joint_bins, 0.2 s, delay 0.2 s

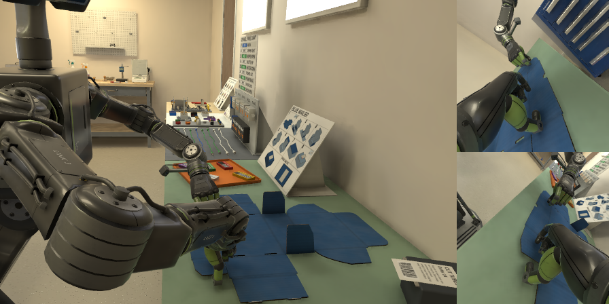R joints 70 58 -95 109 102 -39 -54, 389 -145 2, 8 7 -99, 0 100 7, 28, tips 16 17 106, 16 77 108, 6 43 74, -10 40 66, -21 39 60. L joints 54 56 -82 107 115 -32 -76, 395 90 10, 19 -34 -92, 7 94 -33, 29, tips 16 -17 107, 16 -77 108, 6 -43 74, -10 -40 66, -21 -39 60. Torso joints 452. Base. Camera 273 -841 473, 19 95 -26, 98 -18 4

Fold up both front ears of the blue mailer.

129 123 127 128 123 129 136 75 128 128 128 128 128 128 128 128 128 128 128 128 128 128 128 128 128 128 128 128 128 128 77 128 128 128 128 128 128 128 128 128 128 128 128 128 128 128 128 128 128 128
